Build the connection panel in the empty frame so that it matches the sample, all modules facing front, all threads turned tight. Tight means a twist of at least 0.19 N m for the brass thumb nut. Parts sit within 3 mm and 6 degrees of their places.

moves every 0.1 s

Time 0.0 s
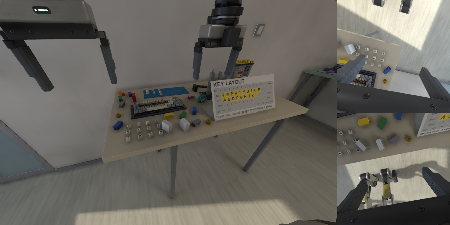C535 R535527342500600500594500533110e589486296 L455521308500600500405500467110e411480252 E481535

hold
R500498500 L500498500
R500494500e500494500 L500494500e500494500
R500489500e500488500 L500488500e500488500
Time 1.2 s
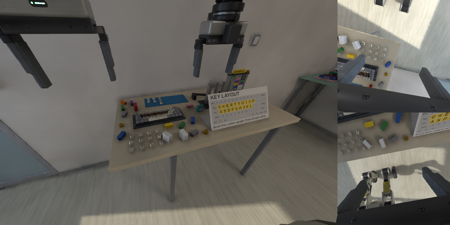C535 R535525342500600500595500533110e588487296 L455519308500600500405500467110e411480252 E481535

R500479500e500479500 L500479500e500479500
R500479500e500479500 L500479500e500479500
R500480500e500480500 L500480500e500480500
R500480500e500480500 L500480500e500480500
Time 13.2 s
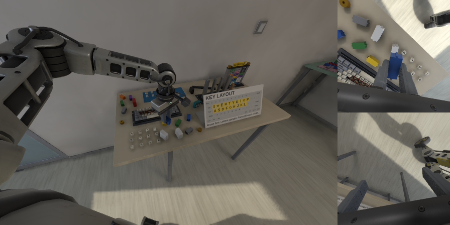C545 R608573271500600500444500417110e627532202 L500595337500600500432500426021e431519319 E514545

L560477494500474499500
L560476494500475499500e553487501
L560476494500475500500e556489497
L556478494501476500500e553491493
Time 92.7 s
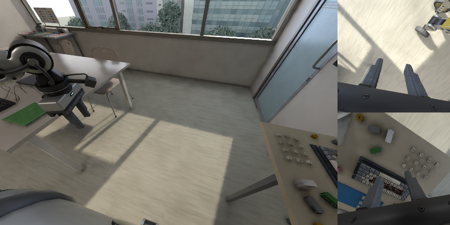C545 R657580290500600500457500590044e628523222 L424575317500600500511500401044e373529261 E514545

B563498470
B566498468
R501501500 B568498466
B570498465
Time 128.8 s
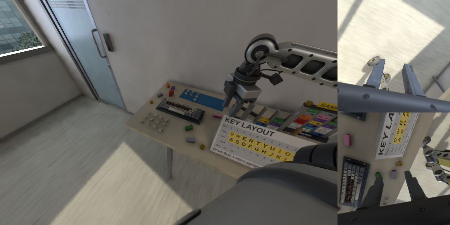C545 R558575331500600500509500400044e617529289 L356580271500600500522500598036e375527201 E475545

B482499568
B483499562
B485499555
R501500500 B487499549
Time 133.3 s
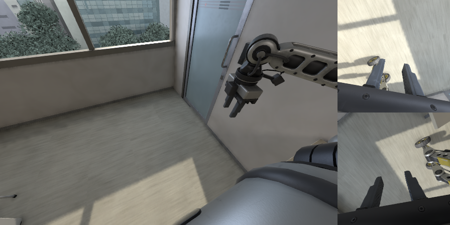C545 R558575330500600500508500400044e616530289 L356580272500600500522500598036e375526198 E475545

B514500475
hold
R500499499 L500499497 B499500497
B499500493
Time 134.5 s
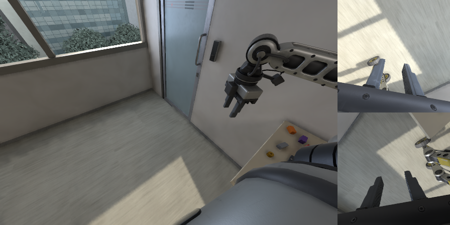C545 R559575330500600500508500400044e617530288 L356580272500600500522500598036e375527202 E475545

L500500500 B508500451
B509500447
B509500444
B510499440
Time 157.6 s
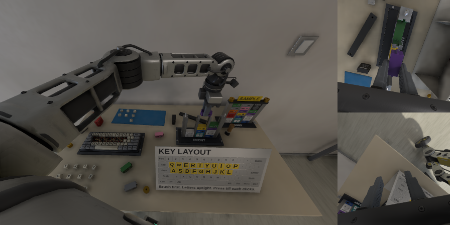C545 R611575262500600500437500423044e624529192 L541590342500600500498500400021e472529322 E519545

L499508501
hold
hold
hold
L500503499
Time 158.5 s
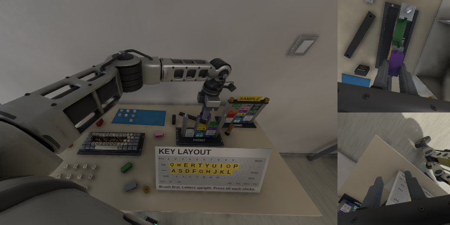C545 R611575262500600500437500422044e624529192 L541594342500600499498499400021e472532322 E519545

hold
hold
L500508500
L500517500
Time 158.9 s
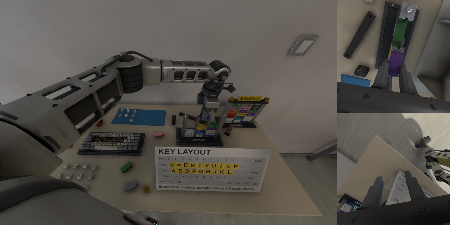C545 R611575262500600500437500422044e624529192 L541596342500600500498500400021e472533322 E519545

L500527500
L500531500
L500527499
L500518500
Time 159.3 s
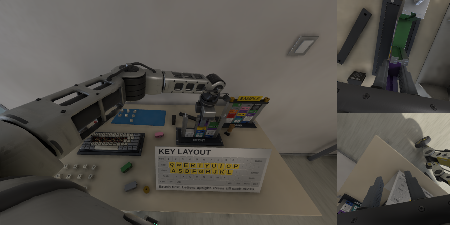C545 R611575262500600500437500422044e624529192 L540608342500600500498500400021e473539321 E519545

L500509500
hold
hold
L500500500500500500523
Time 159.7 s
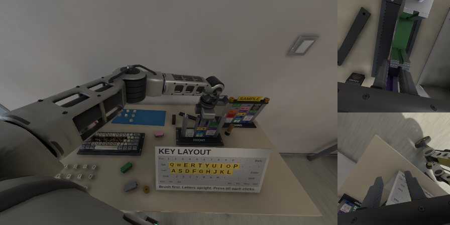C545 R611575262500600500437500422044e624529192 L540610342500600500498500400023e473540321 E519545

hold
hold
hold
L500499500
L500492500
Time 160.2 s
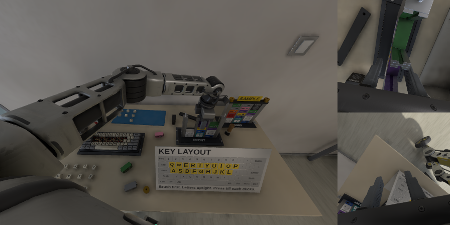C545 R611575262500600500437500422044e624529192 L540609342500600499498499400044e473540321 E519545

L500483500
L500470500
L500458500
L500447500500499500500
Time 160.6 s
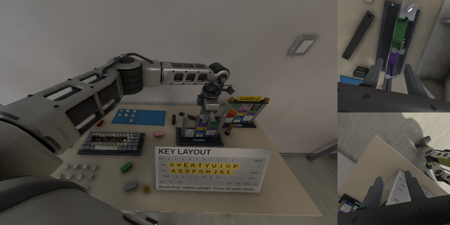C545 R611575262500600500437500422044e624529192 L540595342500600500498500400044e472534322 E519545

L496444500500498500500
L477456500500496500500
L456475501500495500500
L442494502500495500500
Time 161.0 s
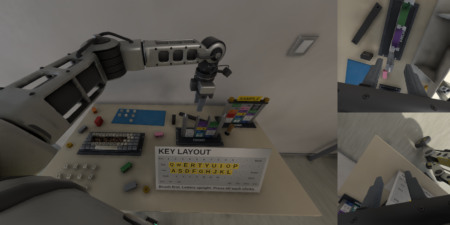C545 R611575262500600500437500422044e624529192 L528579342500600500504500400044e461524325 E519545

L438508501499495500500
L438516501499495500500
L439520501500496500500
L441525501500496501500
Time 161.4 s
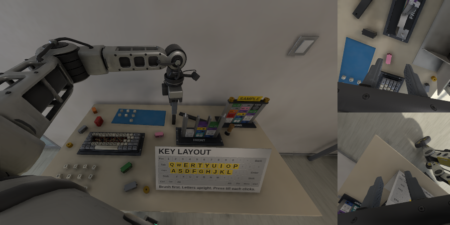C545 R611575262500600500437500422044e624529192 L502585342501600501510501401044e434527325 E519545

L447532500499496501500
L461544500
L476553500500499500500
L489553500e497520497
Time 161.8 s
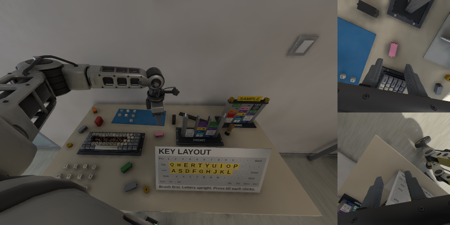C545 R611575262500600500437500423044e624529192 L487605342501600500514500401044e420535320 E519545

L497547500e505516500
L501535500
L500522500
L500510500
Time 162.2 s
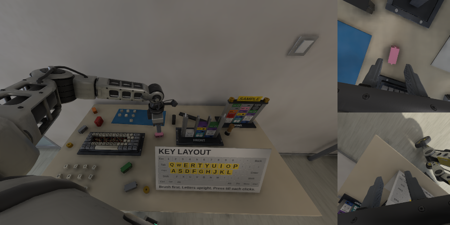C545 R611575262500600500437500422044e624529192 L487618342500600500514500401044e422541320 E519545

L500503500
hold
hold
L500508500
L499517500500499501500
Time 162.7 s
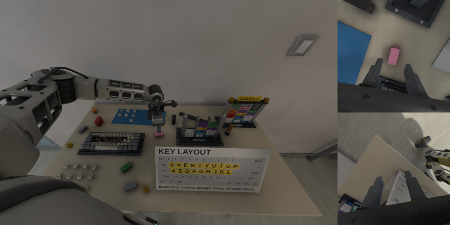C545 R611575262500600500437500422044e624529192 L487620343501600500514500401044e422541320 E519545

L499528500
L500533501
L500529500
L500520500
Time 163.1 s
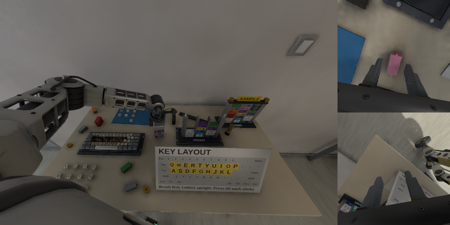C545 R611575262500600500437500422044e624529191 L486632343499600500515500401044e425547320 E519545

L500510500
hold
L500500500
hold
L500500500500500500460
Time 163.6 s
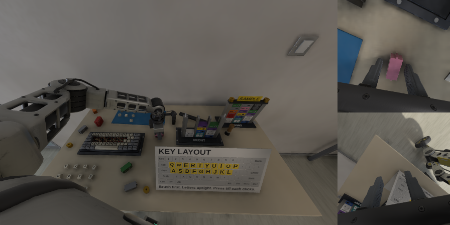C545 R611575262500600500437500422044e624529192 L486635343500600500514500401044e426549319 E519545

L500500500500500500460
L500500500500500500464
hold
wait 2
L500498500
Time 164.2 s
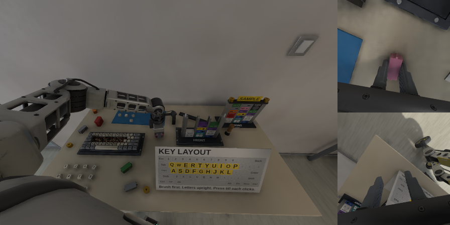C545 R611575262500600500437500422044e624529192 L486635343500600500514500401021e426549319 E519545

L500492500
L500484500
L500472500500501500500
L500460500
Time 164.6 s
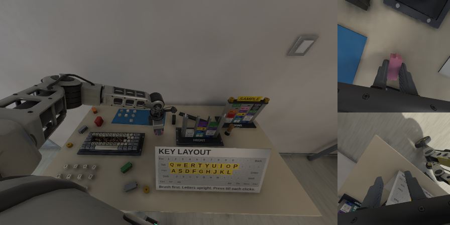C545 R611575262500600500437500422044e624529192 L486626343500600500514500401021e424546320 E519545

L500449500500502500500
L500442500499503500500
L501439500499503500500e493471501
L503439500500503500500e499472502
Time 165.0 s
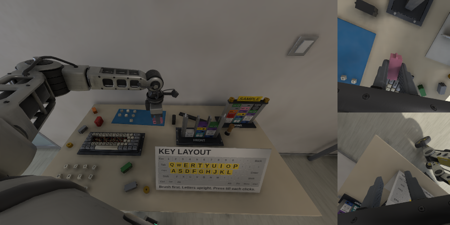C545 R611575262500600500437500423044e624529192 L487601343500600500510500400021e419535320 E519545

L513442500500503500500e507475505
L524447500499503500500e521479508
L540459500499504501500e537483512
L552472499500504500500e547485512
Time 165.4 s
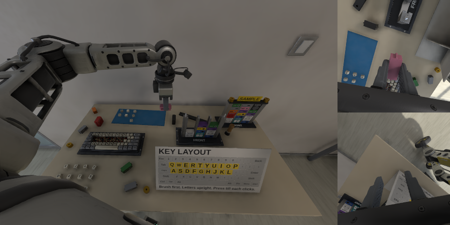C545 R611575262500600500437500422044e624529192 L500580342500600499504499400021e427526323 E519545

L559485499501503500500e555491510
L561494499500503500500
L562498499500503500500
L561501499501503499500
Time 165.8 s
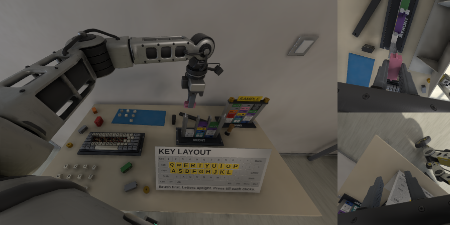C545 R611575262500600500437500422044e624529192 L526577342499600499500499400021e453523326 E519545

L557508499501502499500
L549516500501502499500
L529525501
L510529501
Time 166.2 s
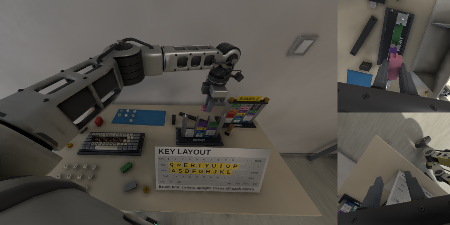C545 R611575262500600500437500422044e624529192 L543585342500600500498500400021e473526322 E519545

L500527501
L499520501
L499511501
hold
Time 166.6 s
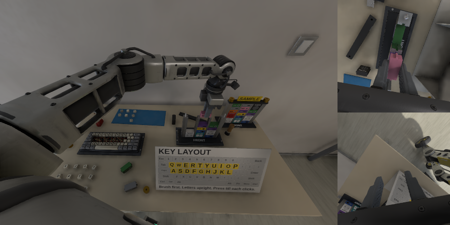C545 R611575262500600500437500422044e624529192 L543592342500600500498500400021e473531322 E519545

hold
hold
L500503500499500500500
L499506500
L500507500
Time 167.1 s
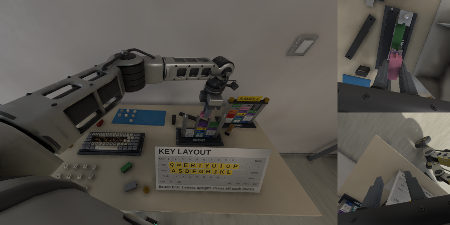C545 R611575262500600500437500423044e624529192 L542593342500600499498499400021e473532322 E519545

L500506500
L500504500
hold
hold
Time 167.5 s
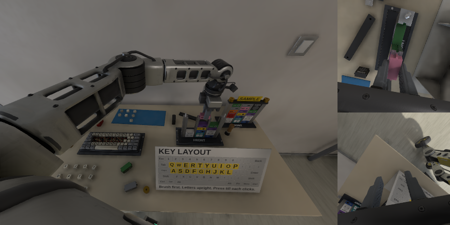C545 R611575262500600500437500423044e624529192 L542595342500600499498500400021e474533321 E519545

hold
L500505500
L500511500
L500517500
L500519500
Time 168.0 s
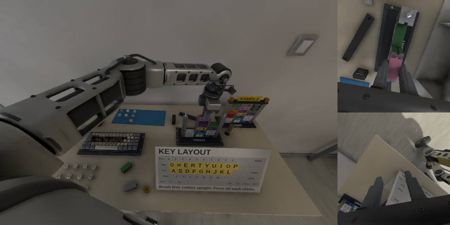C545 R611575262500600500437500422044e624529192 L542599342500600499498499400021e474535321 E519545

L500517500
L500512500
L500506500
hold
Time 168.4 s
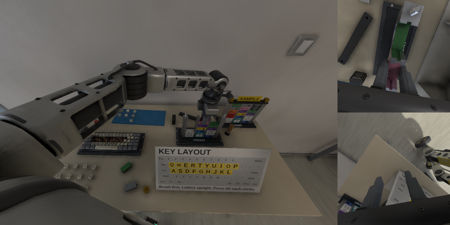C545 R611575262500600500437500422044e624529192 L542604342500600499498499400021e474537321 E519545

hold
hold
L500500500500500500523
hold
hold
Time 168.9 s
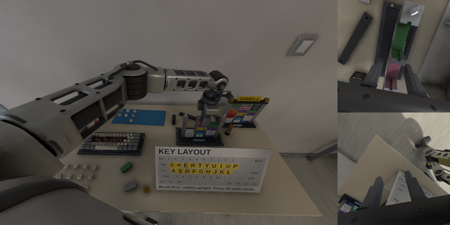C545 R611575262500600500437500422044e624529192 L542604342500600499498500400044e474538321 E519545

hold
L500496500
L500488500
L500476500
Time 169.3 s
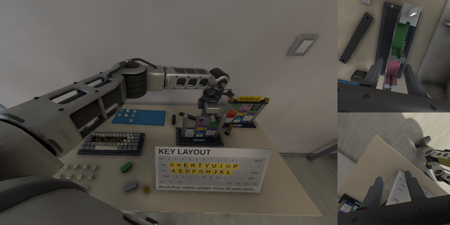C545 R611575262500600500437500422044e624529192 L542601342500600499498499400044e474536321 E519545

L500463500500499500500
L495453501500493501500
L487448502500486501500
L472459504500481500500
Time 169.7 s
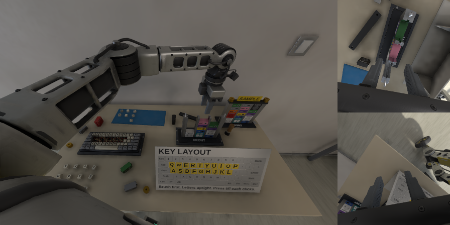C545 R611575262500600500437500422044e624529192 L538581342500600500512500401044e471527323 E519545

L453482507500480500500
L440501510500480500500
L436511510499482500500
L437515510499483500500
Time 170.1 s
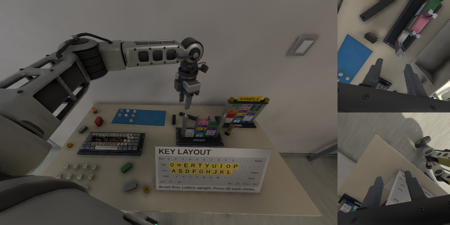C545 R611575262500600500437500422044e624529192 L513581346500600500539500408044e447525326 E519545

L438515510500483501500
L438514509500483501500
L438515509499483500500e449504486
L438515510500484500500e452503483
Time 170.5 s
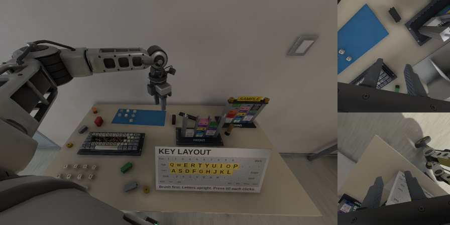C545 R611575262500600500437500423044e624529192 L487588350500600500561499421044e423527322 E519545

L438514510500484501500e455503480
L438514510500483501500
L438514510500483500500
L438514510500483500500
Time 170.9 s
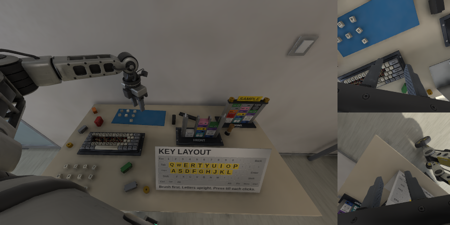C545 R611575262500600500437500423044e624529192 L460594355500600500579500439044e405529312 E519545

L438514510500484500500
L438514509500484501500
L439514510500483501500
L438514510500483500500
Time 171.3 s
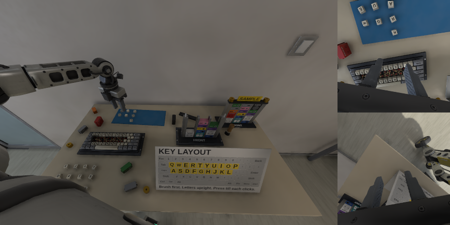C545 R611575262500600500437500423044e624529192 L433600359500600500592500460044e393531302 E519545

L438514510500483500500
L438514509500483500500
L439514510500484501500
L442514509500485501500
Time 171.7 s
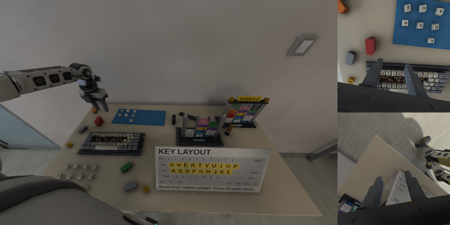C545 R611575262500600500437500422044e624529192 L406606363500600499599500484044e389533296 E519545

L449514508500486500500
L462514506500489500500e502501502
L479514504
L493511503501498501500
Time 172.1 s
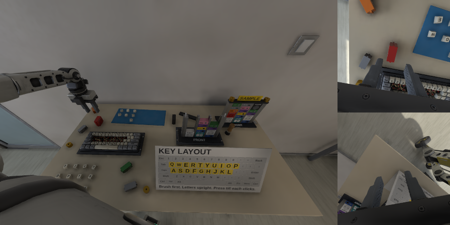C545 R611574262500600500437500422044e624529192 L392611365500600499600500497044e389533297 E519545

L498506500
hold
hold
hold
L500508500
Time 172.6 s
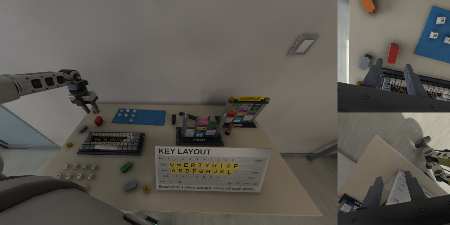C545 R611574262500600500437500423044e624529192 L392612365500600500600500498044e389534297 E519545

L500518500
L500529500
L500534500
L500529500
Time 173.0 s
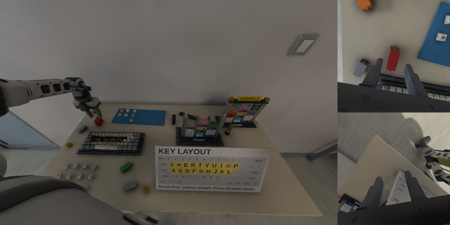C545 R611574262500600500437500422044e624529192 L392623365500600500600500498044e392538300 E519545

L500520500
L500510500
hold
hold
hold
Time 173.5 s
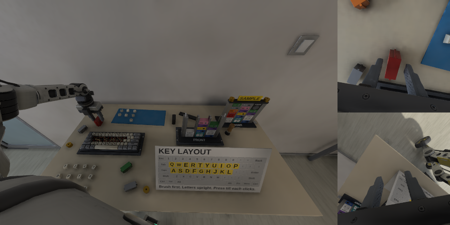C545 R611574262500600500437500422044e624529192 L392629365500600500600500498044e394540301 E519545

L500500500500500500460
L500500500500500500460
L500500500500500500464
hold
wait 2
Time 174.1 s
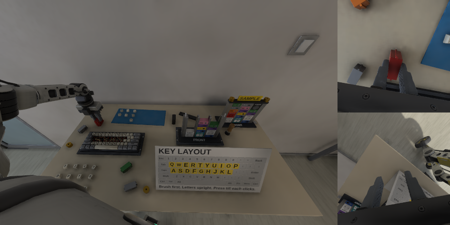C545 R611574262500600500437500422044e624529192 L392629365500600500600500498021e394540301 E519545

L501496500500501500500
L503488500
L513482498500504500500
L530479495500509499500
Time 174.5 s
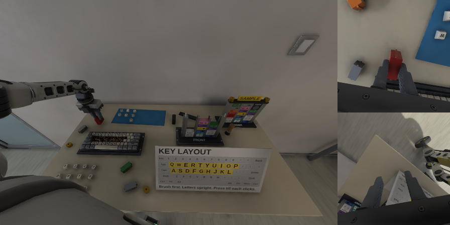C545 R611574262500600500437500423044e624529192 L396623364500600500600500493021e392538300 E519545

L546476492500514500500
L556474490500516500500
L560473490500517500500
L560472490499518499500
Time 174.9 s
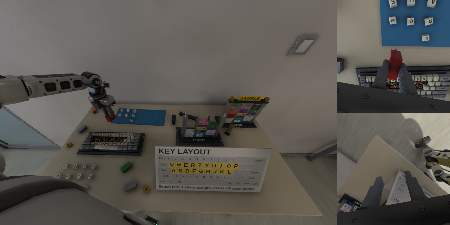C545 R611574262500600500437500422044e624529192 L417613361500600501596501472021e390534298 E519545

L561472490499518499500e510491513
L560473489500518500500
L560473489500518500500
L560473490499518500500
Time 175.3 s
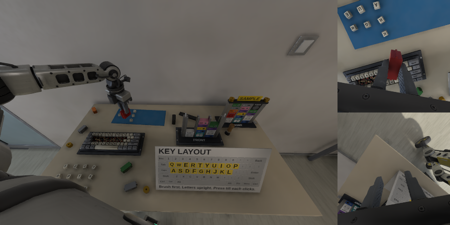C545 R611575262500600500437500422044e624529192 L443602356500600501585500448021e395531304 E519545

L561472491499518500500
L561472490500518499500
L560472489500517499500
L560472490500517500500e537489523
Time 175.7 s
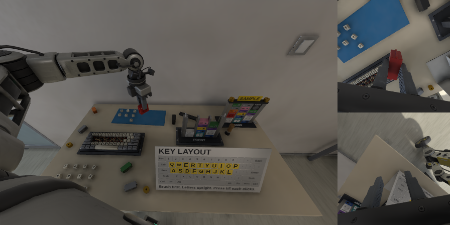C545 R611575262500600500437500422044e624529192 L472588352500600500566500425021e408528314 E519545

L560473490500518500500e542485522
L560473490500518500500
L560473490500518500500
L560471490500518499500
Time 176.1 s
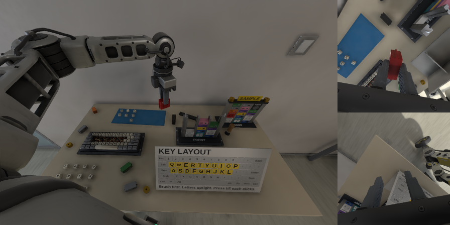C545 R611575262500600500437500423044e624529192 L498576347500600500543500410021e427522323 E519545

L560473490500518499500
L561475490500519500500
L557489491500520500500
L548510492500522499500
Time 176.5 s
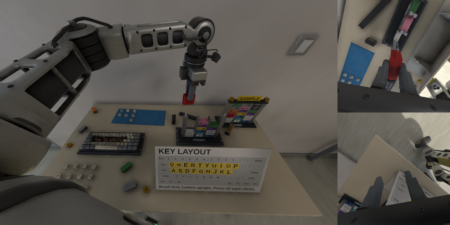C545 R611575262500600500437500422044e624529192 L523569343500600500515500401021e451518325 E519545

L531528495500520499500
L513536498500514500500
L502534500500507500500
L500527500
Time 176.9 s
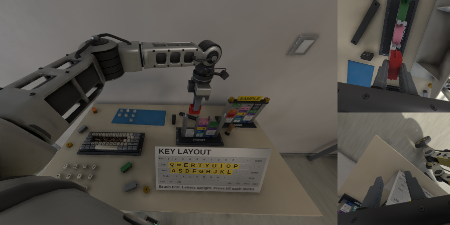C545 R611575262500600500437500422044e624529192 L529583342500600499497499400021e459525325 E519545

L500516500
L500507500
hold
hold
hold
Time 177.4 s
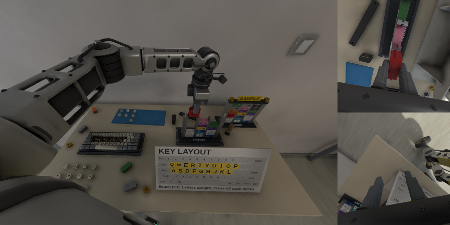C545 R611575262500600500437500422044e624529192 L529586342500600500497500400021e459527325 E519545

L498502500
L498505499
L498508499
L499507500
